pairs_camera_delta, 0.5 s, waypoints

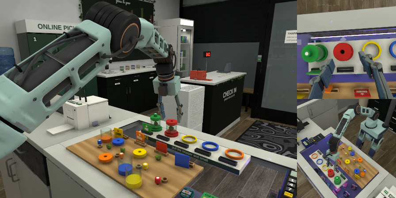R 98 74 886, 16 86 49, 87 11 -48, 66. Base. Camera 420, -1 -97 -25

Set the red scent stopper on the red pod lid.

position x=-28 y=+41 z=-108 rotation rx=-0.1 ry=-2.9 rz=-0.8 grip=-33
